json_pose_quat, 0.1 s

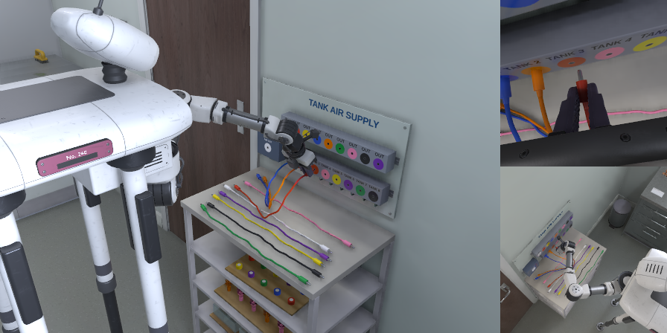R 829 -16 151, 53 0 -85, 0 -100 0, 12. Base. Camera -256 -932 924, 59 66 -47, 75 -66 0
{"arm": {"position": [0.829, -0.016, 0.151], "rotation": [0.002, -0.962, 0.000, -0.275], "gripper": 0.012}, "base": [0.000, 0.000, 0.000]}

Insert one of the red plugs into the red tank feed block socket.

{"arm": {"position": [0.831, -0.011, 0.150], "rotation": [0.003, -0.962, 0.001, -0.275], "gripper": 0.000}}
